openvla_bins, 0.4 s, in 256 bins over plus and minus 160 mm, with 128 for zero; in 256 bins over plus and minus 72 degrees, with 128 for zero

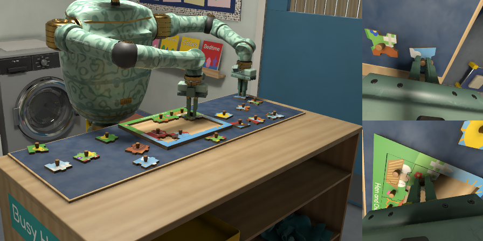R 42 -29 1642, -3 94 34, 98 10 -19, 11. L 282 -126 1948, -3 94 33, -69 -26 68, 11. Base. Camera 560, 3 -94 -34

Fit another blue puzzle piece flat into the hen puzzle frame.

128 126 127 128 128 128 66 127 106 117 128 127 128 1 128 128 128
